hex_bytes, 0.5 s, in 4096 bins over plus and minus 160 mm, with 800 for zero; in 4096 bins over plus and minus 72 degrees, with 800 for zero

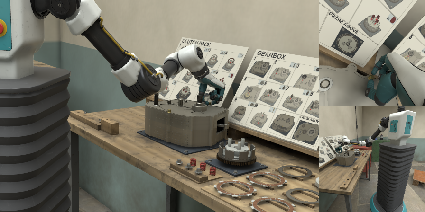R 204 420 1782, 0 100 -1, 87 0 49, 5, tips 17 32 107, 18 62 108, 7 43 69, -10 41 60, -22 40 55. Base. Camera 534, 1 23 97, 100 -3 0

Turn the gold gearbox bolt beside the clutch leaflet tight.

8138078048038002E4F158008008008008008008008088208027F28377FB7FF81E800800800
